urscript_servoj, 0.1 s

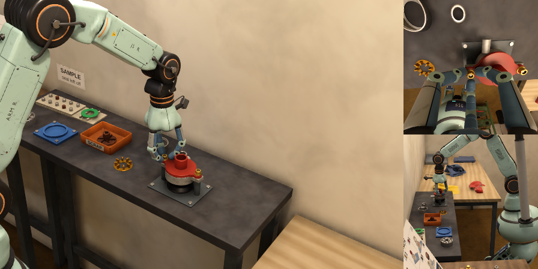R joints -1 15 104 -5 52 113, 452 -9 87, 1 -7 -100, -33 -94 6, 19, tips 0 -17 147, 15 9 146, -15 9 147. Torso joints 232. Base. Camera -273 -872 855, 60 60 -53, 73 -68 5
servoj([-0.0192, 0.2578, 1.8083, -0.0954, 0.9028, 1.9796])
rq_move(221)
set_thumb([0.000, -0.017, 0.147])
set_index([0.015, 0.009, 0.146])
set_middle([-0.015, 0.009, 0.147])
set_torso([0.232])
set_base([0.000, 0.000, 0.0000])

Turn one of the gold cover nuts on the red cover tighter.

servoj([-0.0193, 0.2489, 1.8023, -0.0943, 0.9174, 1.9777])
set_thumb([0.000, -0.018, 0.147])
